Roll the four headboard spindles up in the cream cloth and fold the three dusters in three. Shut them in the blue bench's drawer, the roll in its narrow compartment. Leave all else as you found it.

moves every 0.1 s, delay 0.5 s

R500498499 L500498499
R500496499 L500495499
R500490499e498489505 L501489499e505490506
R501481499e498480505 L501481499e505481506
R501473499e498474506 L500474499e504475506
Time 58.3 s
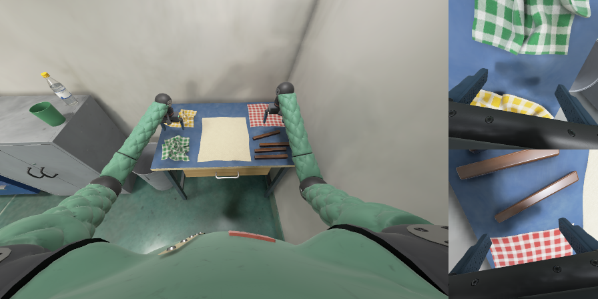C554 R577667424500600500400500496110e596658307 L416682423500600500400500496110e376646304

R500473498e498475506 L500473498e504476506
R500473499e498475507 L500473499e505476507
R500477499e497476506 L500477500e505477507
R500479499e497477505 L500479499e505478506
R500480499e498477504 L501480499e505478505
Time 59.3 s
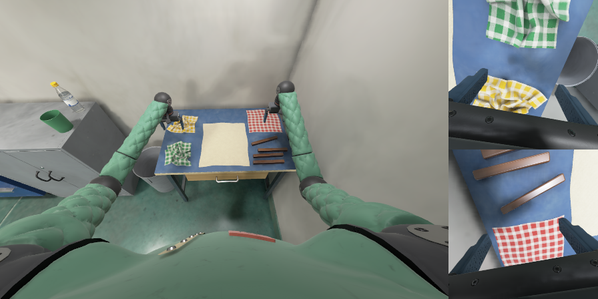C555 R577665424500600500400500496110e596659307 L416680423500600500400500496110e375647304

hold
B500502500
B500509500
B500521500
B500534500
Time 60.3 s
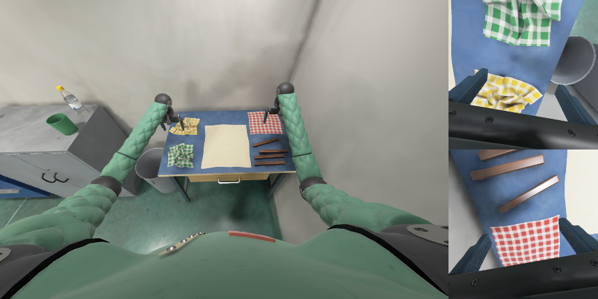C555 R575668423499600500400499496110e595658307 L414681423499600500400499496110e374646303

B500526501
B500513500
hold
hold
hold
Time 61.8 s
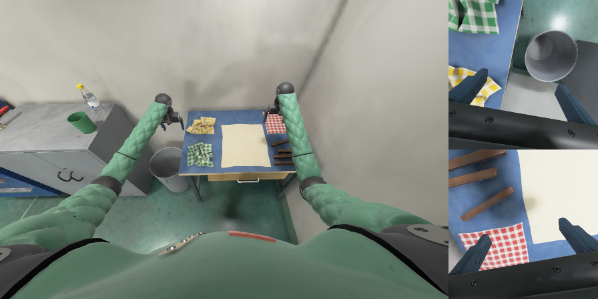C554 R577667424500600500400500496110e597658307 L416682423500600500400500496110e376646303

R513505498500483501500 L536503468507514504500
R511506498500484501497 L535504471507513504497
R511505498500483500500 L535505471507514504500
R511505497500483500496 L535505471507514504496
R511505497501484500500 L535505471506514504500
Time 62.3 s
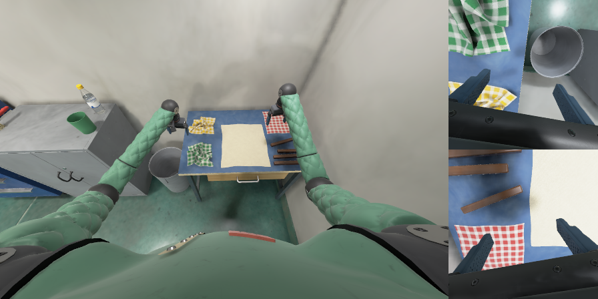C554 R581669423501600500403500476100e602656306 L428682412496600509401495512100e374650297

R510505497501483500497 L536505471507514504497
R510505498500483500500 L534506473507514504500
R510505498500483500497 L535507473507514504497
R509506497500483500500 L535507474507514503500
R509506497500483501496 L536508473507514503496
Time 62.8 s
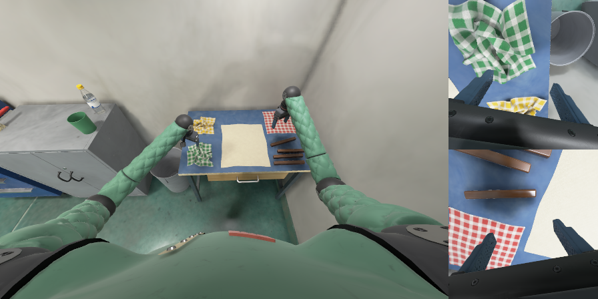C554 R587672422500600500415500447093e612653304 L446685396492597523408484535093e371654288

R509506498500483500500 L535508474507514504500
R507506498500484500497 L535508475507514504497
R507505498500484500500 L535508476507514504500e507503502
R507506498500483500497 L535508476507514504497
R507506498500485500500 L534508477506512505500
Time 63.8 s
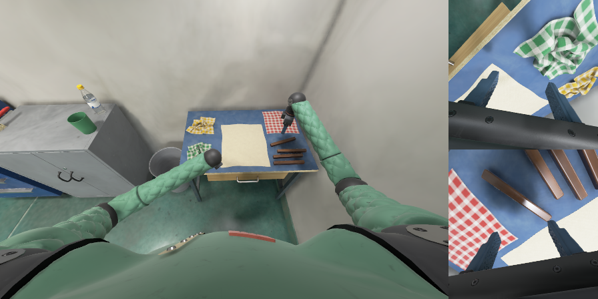C554 R597681421500600499462499408077e627646300 L484694370497586550440458568077e375660281

R505508498500488500500 L533518479506509508500e524507507
R506508498500488500495 L534518480506509507497
R505507498500488500500 L533519481506509507500
R504508498500488500497 L533520481506509508497
R504509498500487500500 L534521481506510508500
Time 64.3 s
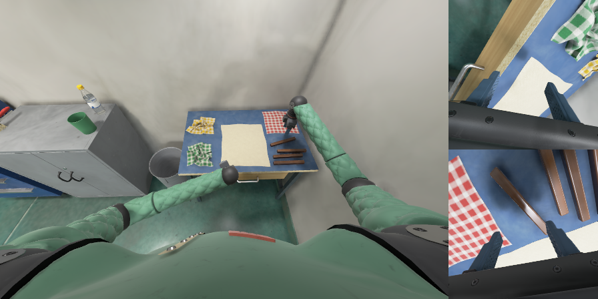C554 R600685421500600500484500401071e631643299 L502702359495579560459443571069e385665282

R504508498500488500497 L533521483506509507497e529505507
R506508499501488500500 L533522483506509507500e530504507
R508508499501489500500 L532520484506508507500e529504505
R508504498500493500500 L521513489504506505500
L508503495
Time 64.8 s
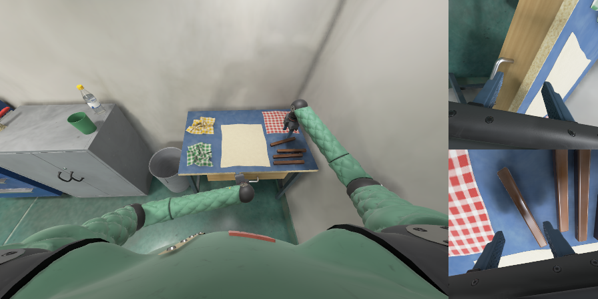C554 R603691420500600499507499400063e634641298 L520713349495571570481430569063e399669283

hold
R501500498500500500500 L501499499 B500500500
hold
hold
hold
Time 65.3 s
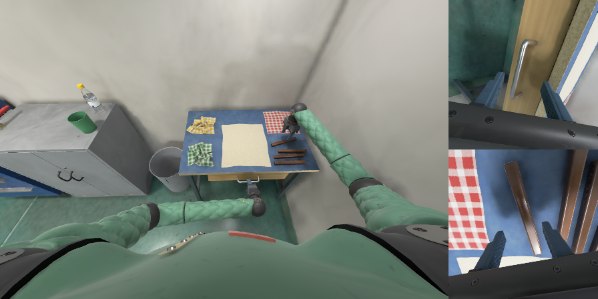C554 R605695420499600499525499403060e638640297 L536722342497564577498423564060e414672285

hold
R500499499e491504505
Re487508504
Re485510504
hold
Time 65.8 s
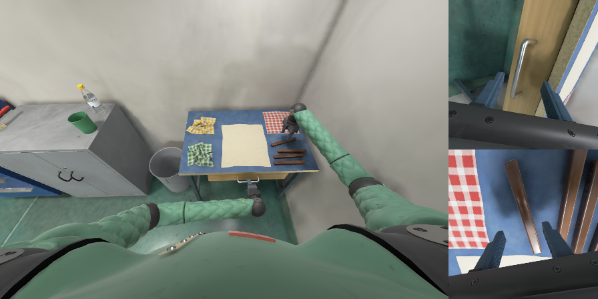C554 R604696420499600499525499403060e637640297 L536722342497564577498423564060e414671285

hold
hold
hold
hold
R500498499e490505504
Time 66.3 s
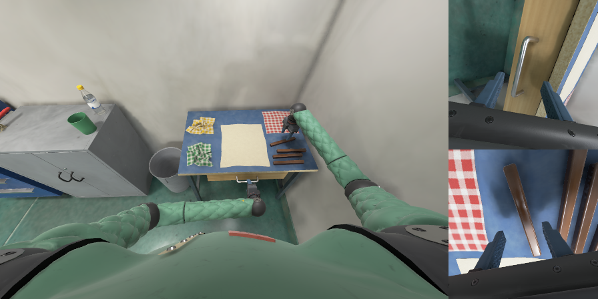C554 R602696420499600499525499403060e632643297 L534722342497564577498423564060e411671285

Re479515502
Re470521501
Re466523501
Re466520502
Re464519503
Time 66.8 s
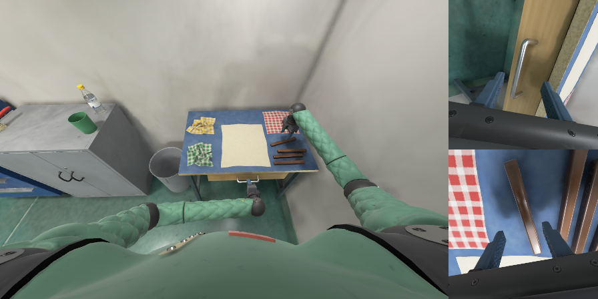C554 R603696420500600499525499403060e632644297 L534722342497564577498423564060e412671285

Re464517504
Re464516505
Re463514506
Re462512507
Re462510508
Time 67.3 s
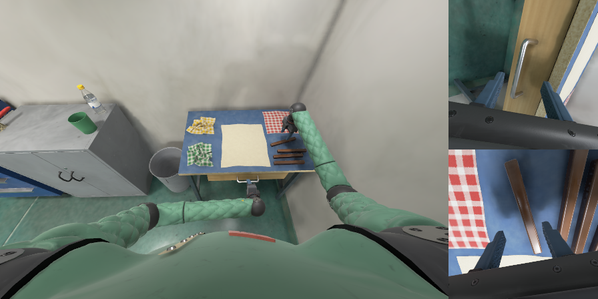C554 R602696420499600499525499403060e619654296 L534722342497564577498423564060e411671285

Re463508509
Re466506509
hold
R499498499
hold
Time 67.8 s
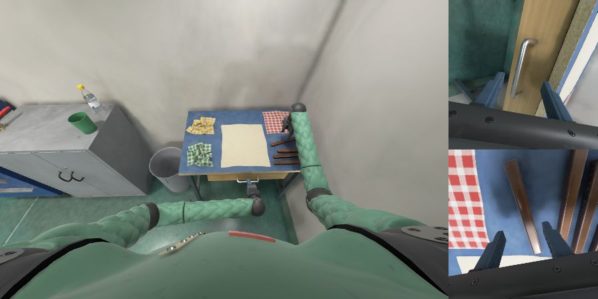C554 R603696420499600499525499403060e601663296 L534722342497564577498423564060e412671285

hold
hold
L502505505500500500494
L505512511500500501488
L506515513
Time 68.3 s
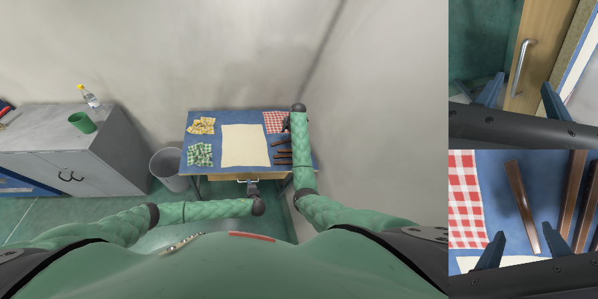C554 R603696420499600499525499403060e589666297 L535722342497564577498423564060e412671285

L505514513500501501494
L503512512
L502511512
L500511511
L499510511
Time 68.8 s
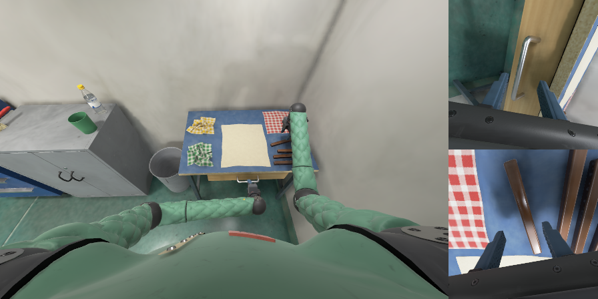C554 R603696420499600499525499403060e589666297 L536725345497564577498423564048e414672286

L498509511
L499507511e505496509
L499507510
L499506509
hold
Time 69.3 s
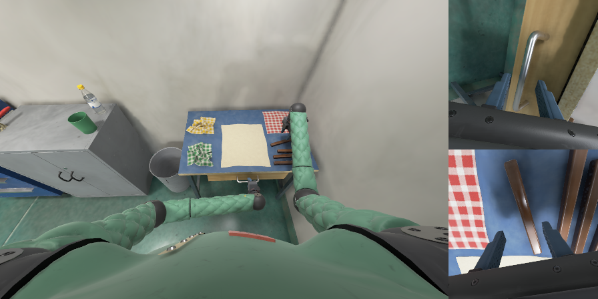C554 R602696420499600499525499403060e588666297 L538732351497564577499423564042e418671288

L499500501
hold
L499500501500500501500
hold
hold
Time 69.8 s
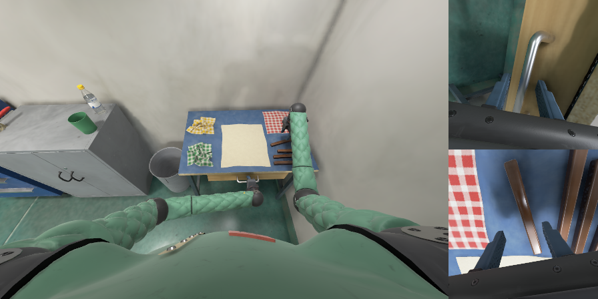C554 R603696420499600499525499403060e588666297 L537738357497564577500423564042e420670290

L499500501500500500493
hold
hold
L500498499499500500493
hold
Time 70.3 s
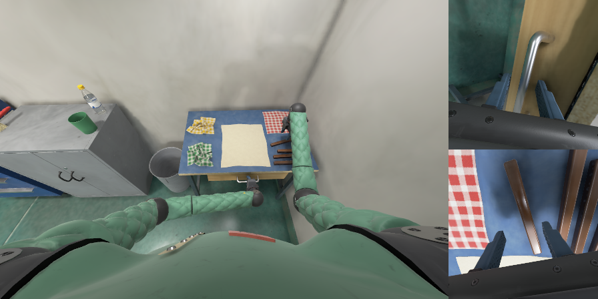C554 R603696420499600499525499403060e588666297 L537738358496563577500423563042e420670290

L500498499500500500493
hold
L499498498500500500493
hold
L499498500500500499494
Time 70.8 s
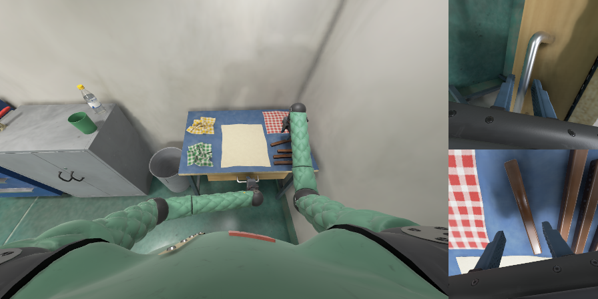C554 R603696420499600499525499403060e588666297 L537738358496564577500423564028e420670290

hold
hold
hold
L500497500501501501496
hold
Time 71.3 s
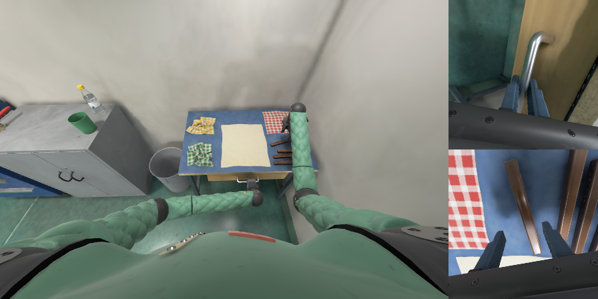C554 R602696420499600499525499403060e588666297 L537738358496564577500423564012e420670290

hold
L500497499
L500497497
L500497493
L500497489
L500497487
L500497486
L500497484498501501500
L500497480497501501500
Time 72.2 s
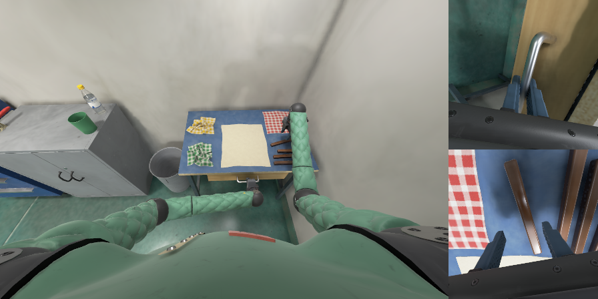C554 R602696420499600499525499403060e588666297 L537738358496564577499423564012e420671289

L500497476497501501500e499501496
L500497473497501501500e498502495
L500497472497501501500e499503493
L500497471496501501500e499503492
L500497470494501501500e499503492
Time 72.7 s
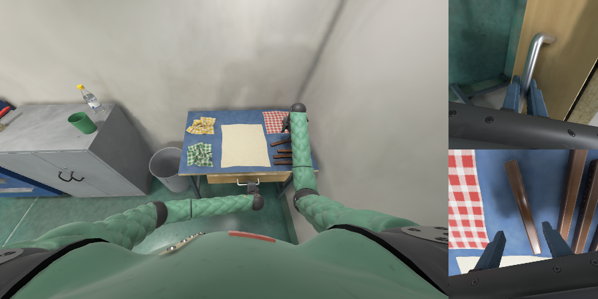C554 R602696420499600499525499403060e588666297 L537738352497564577499423564012e419672286

L499497470492501501500
L499497470491501501500
L499497470492501501500
L499497469492500501500
L499497471492501501500
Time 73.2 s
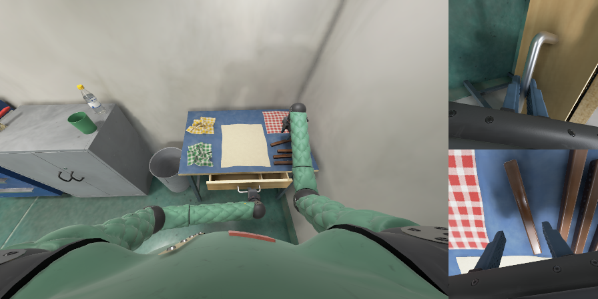C554 R602696420499600499525499403060e588666297 L538738339498569573498427569012e417674281

L499497473492501501500e501501496
L499497474493501501500
L499497475494501501500
L499494475494501501500
L499494476494501501500
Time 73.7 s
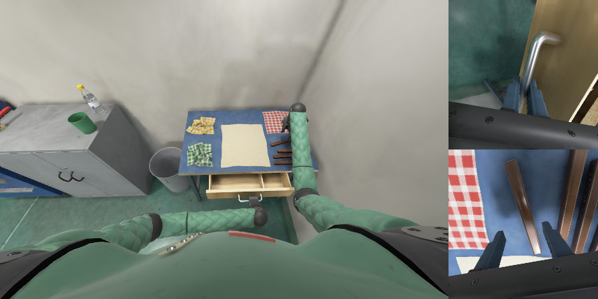C554 R602696420499600499525499403060e588666297 L538739323498579562498438579012e415676274

L498494478494501501500
L498493478494501501500
L498493480495501501500
L499493487
hold
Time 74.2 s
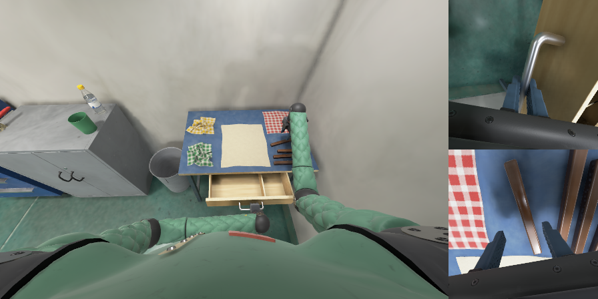C554 R602696420499600499525499403060e588666297 L538739311498586551498449586012e415678269

hold
hold
L499493492501501501506
L499493485502501501500
L499493480502502500500e500501498
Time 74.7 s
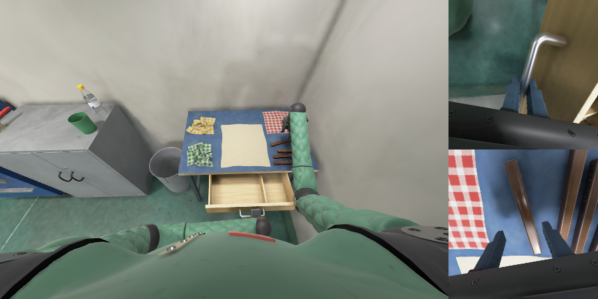C554 R602696420499600499525499403060e588666297 L538739301498590543498457590012e414679264

L499494481503502500500e500500499
L499495484503501501500
L499495485503501501500
L499496486
L499496486
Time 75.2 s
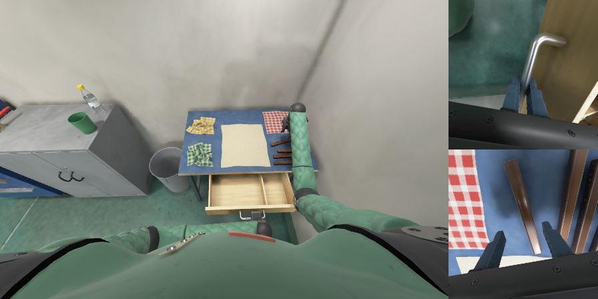C554 R602696420499600499525499403060e588666297 L538739298498590544498456590012e414679263

R499498499 L499496487501501501500
L499496488
L499496488
L499496488501501500500
L499496489
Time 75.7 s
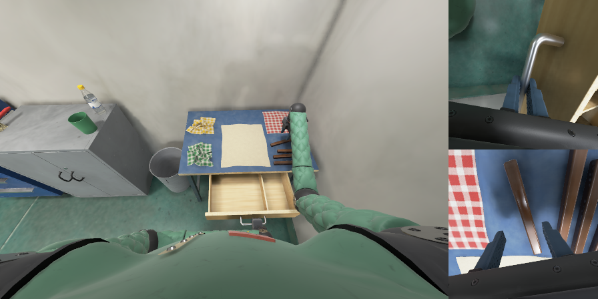C554 R602696420499600499525499403060e588666297 L538738290498588548498452588012e414680260

L499496489501501501500
L499496490501501501500
L499496491
L499496492501501500500
L499496493
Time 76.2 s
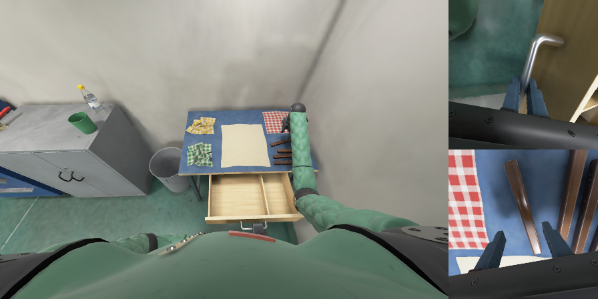C554 R602696420499600499525499403060e588666298 L538738285498587549498451587012e414681257

L499496495501501501500
L499496497501501501500
hold
hold
R499498499500500500497 L498500500500501500510
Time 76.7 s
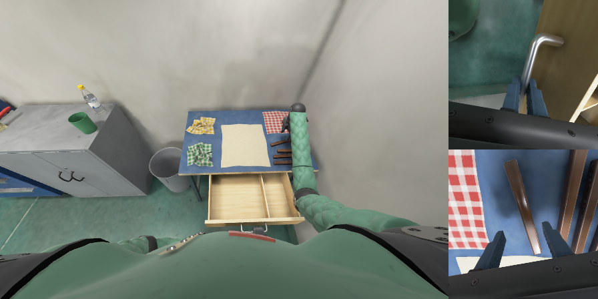C554 R602696420499600499525499403060e588666298 L539738281498587550498450587012e414681254

L498500500500501500508
hold
hold
L500500499500500501520
hold
R499498499500500500497
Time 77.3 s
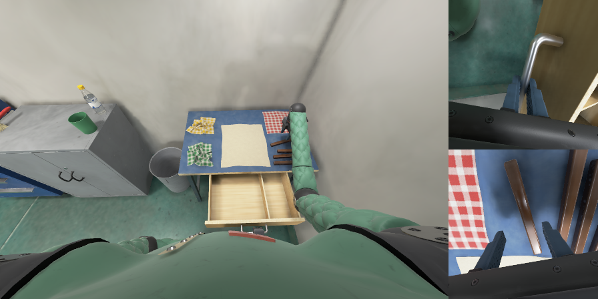C554 R602696420499600499525499403057e588666298 L539738281498586550498450586018e414681254

R499497499500500500497
L499498499
R500499498501499500500 L499493495e500500504
R501501497501498499496 L500486490
R501502497501498499500 L500480488
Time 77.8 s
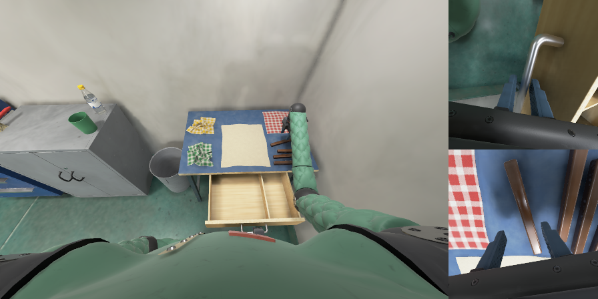C554 R603696421499600499525499403057e588666298 L539739281497586550499450586032e415681254

R500502497501498500500 L500475489
R500504496500498500500e498500501 L496472495499500500500
R500505497 L493470501498501500500
R500505498 L487468509498501500500
R500505498500499500496 L483466514498500500500e486495514
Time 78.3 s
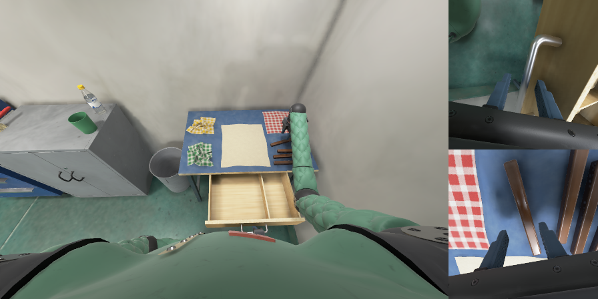C554 R603697420500600499526500404050e589666297 L539736279497586550499450586040e415681254

R500506498 L479465517497500500500e484494517
R500506498500499500496 L477466519497500500500e482493516
R499505498 L478470520497500500500e483493514
R499504498 L478474521497500500500e483492515
R499505498 L480480521497500500500
